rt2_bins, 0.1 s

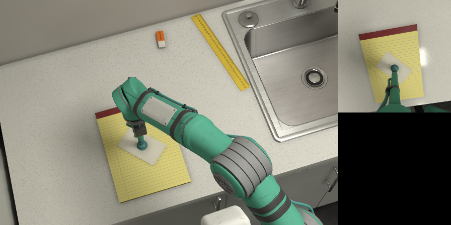R 364 489 9, 0 0 -100, 51 -86 0, 40. Camera -244 202 1559, 42 14 -90, 24 -97 -3

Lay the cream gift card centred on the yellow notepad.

0 130 127 136 128 128 128 0
